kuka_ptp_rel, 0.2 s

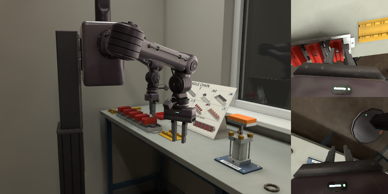R joints 84 97 -101 131 -77 -10 79, 284 -371 139, 0 0 -100, -70 72 0, 26. L joints 84 57 -106 123 -73 -14 -25, 351 208 101, 0 0 -100, 0 -100 0, 32. Torso joints 792. Base. Camera -91 -1288 471, 25 95 -17, 97 -26 0

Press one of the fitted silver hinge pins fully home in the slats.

R: PTP_REL {A1 0.02, A2 0.02, A3 0.03, A4 0.16, A5 -0.06, A6 -0.05, A7 0.14}
L: PTP_REL {A1 -0.01, A2 0.16, A3 -0.01, A4 0.09, A5 0.05, A6 -0.04, A7 -0.09}
SET_base({forward -1.1, left 1.0, turn_left 0.27})
